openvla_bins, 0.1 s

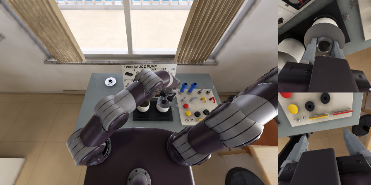R 528 118 689, 0 53 85, 100 1 0, 94. L 192 62 819, 0 53 85, 77 54 -33, 41. Base. Head 0 58. Camera 860, 0 -53 -85

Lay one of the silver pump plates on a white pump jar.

128 128 128 128 128 128 255 128 128 128 128 128 128 147 128 128 128 128 128
